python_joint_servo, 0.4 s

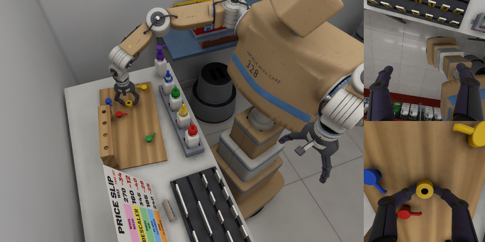R joints 90 32 -126 49 -60 22 -38, 480 -432 876, 0 0 -100, -87 49 0, 30, tips 0 -23 146, 0 24 146. L joints 160 45 -115 132 -79 53 -99, 248 289 1206, 0 0 -100, 0 -100 0, 126, tips 0 75 146, 0 -74 147. Torso joints 564. Base. Camera 717 364 1876, -32 -46 -83, -82 57 0
right.servo_j([1.567, 0.562, -2.197, 0.850, -1.052, 0.392, -0.665])
right.gripper.move(0.030)
right.move_thumb(0.000, -0.023, 0.146)
right.move_index(0.000, 0.024, 0.146)
left.servo_j([2.795, 0.779, -2.012, 2.301, -1.382, 0.916, -1.724])
left.gripper.move(0.126)
left.move_thumb(0.000, 0.075, 0.146)
left.move_index(0.000, -0.074, 0.147)
torso.move(0.564)
base.move(0.000, 0.000, 0.000)

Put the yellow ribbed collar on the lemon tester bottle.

right.servo_j([1.625, 0.587, -2.193, 0.916, -1.091, 0.381, -0.685])
right.gripper.move(0.014)
right.move_thumb(0.000, -0.008, 0.140)
right.move_index(0.000, 0.000, 0.138)
left.servo_j([2.795, 0.779, -2.012, 2.301, -1.382, 0.917, -1.724])
